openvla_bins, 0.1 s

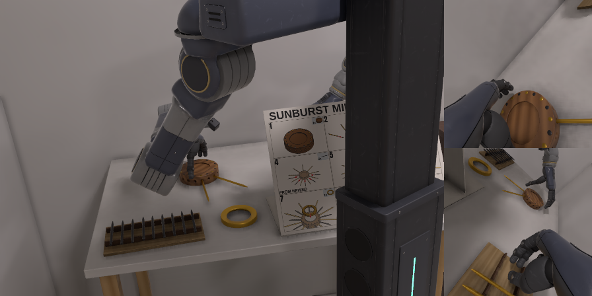R 301 -30 1519, 8 91 40, -99 13 -10, 11, tips 15 34 125, 24 60 125, 7 60 126, -10 40 66, -22 39 59. L -72 55 1496, 9 91 41, -20 42 -89, 96, tips 15 26 115, 21 -121 115, 4 -121 117, -13 -120 113, -28 -117 92. Base. Camera 1479, -9 -91 -40

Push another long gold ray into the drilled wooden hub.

134 128 132 128 129 130 30 128 128 128 128 128 128 128 128 128 128 128 128 128 128 128 128 129 128 128 127 127 255 128 127 128 128 129 128 128 130 128 128 128 128 128 129 129 128 128 128
